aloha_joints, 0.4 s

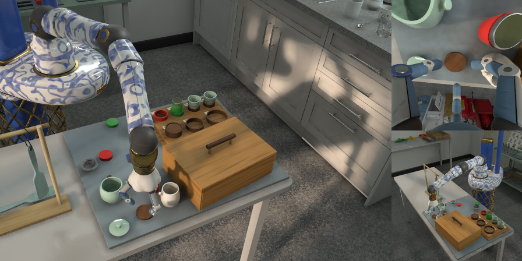R joints 9 77 -41 57 47 61 -79, 598 -280 61, -1 0 -100, 87 50 -1, 61, tips 0 -39 140, 33 20 140, -34 19 140. Torso joints 590. Base. Camera 997 -916 979, -28 71 -64, 91 42 6
[0.163, 1.338, -0.715, 1.001, 0.820, 1.061, -1.374, 0.43, 0.000, -0.039, 0.140, 0.033, 0.020, 0.140, -0.034, 0.019, 0.140, 0.590, 0.000, 0.000, 0.000]

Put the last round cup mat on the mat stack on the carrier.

[0.178, 1.392, -0.711, 0.966, 0.845, 1.031, -1.378, 0.43, 0.000, -0.038, 0.140, 0.033, 0.020, 0.140, -0.034, 0.019, 0.140, 0.591, 0.000, 0.000, 0.000]
